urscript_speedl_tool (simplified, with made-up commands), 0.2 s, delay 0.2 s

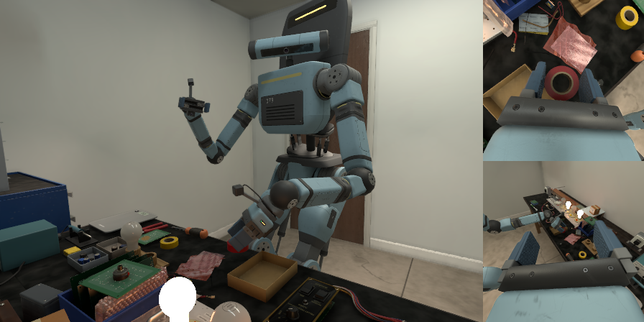R -187 -94 1123, 35 8 -93, -91 -20 -36, 94. L -24 294 683, -76 64 -7, -9 0 100, 57. Camera 379, 0 13 99, 100 3 0

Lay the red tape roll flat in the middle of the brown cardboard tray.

right: speedl(in_tool([0.000, 0.000, 0.000, 0.00, 0.00, 0.00]), a=5)
right: rq_move(0)
left: speedl(in_tool([-0.080, -0.111, -0.043, 0.21, 0.01, -0.18]), a=5)
left: rq_move(118)
